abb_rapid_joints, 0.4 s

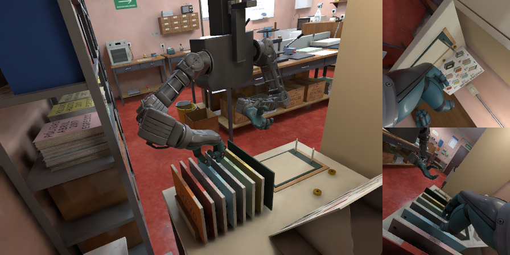R joints 41 62 -15 67 110 -106 -82, 494 -493 193, 3 22 -98, 12 97 22, 14, tips 15 32 124, 24 61 125, 6 61 125, -10 40 66. L joints 18 13 -80 118 -62 -66 -112, 387 -115 182, 72 -32 61, -59 16 79, 39, tips 15 -20 124, 21 -74 126, 4 -74 125, -12 -75 122. Torso joints 303. Base. Camera 918 -785 569, -78 43 -45, 54 83 -12
T_ROB_R: MoveAbsJ [40.7,61.9,-14.6,67.2,110.0,-106.1,-81.6], vmax, fine, tool0;
T_ROB_R: g_MoveTo 14.2;
T_ROB_R: Set_thumb [14.7,32.2,124.2];
T_ROB_R: Set_index [24.0,61.4,125.2];
T_ROB_R: Set_middle [6.0,61.3,125.5];
T_ROB_R: Set_ring [-10.2,40.1,66.5];
T_ROB_L: MoveAbsJ [17.8,13.4,-80.0,118.0,-62.3,-66.1,-112.5], vmax, fine, tool0;
T_ROB_L: g_MoveTo 39.3;
T_ROB_L: Set_thumb [14.7,-19.8,124.2];
T_ROB_L: Set_index [21.0,-74.1,125.6];
T_ROB_L: Set_middle [4.1,-74.1,124.8];
T_ROB_L: Set_ring [-12.4,-75.0,121.7];
Set_torso [302.8];
Set_base [0.0,0.0,0.0];

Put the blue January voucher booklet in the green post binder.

T_ROB_R: MoveAbsJ [40.0,61.9,-14.5,67.2,110.0,-105.7,-82.0], vmax, fine, tool0;
T_ROB_R: g_MoveTo 14.4;
T_ROB_R: Set_thumb [14.7,32.0,124.3];
T_ROB_R: Set_index [24.0,61.6,125.3];
T_ROB_R: Set_middle [6.0,61.4,125.6];
T_ROB_L: g_MoveTo 39.5;
T_ROB_L: Set_thumb [14.7,-19.6,124.2];
T_ROB_L: Set_index [20.9,-74.2,125.6];
T_ROB_L: Set_middle [4.1,-74.2,124.9];
T_ROB_L: Set_ring [-12.5,-74.9,121.7];
Set_base [0.0,0.1,0.0];
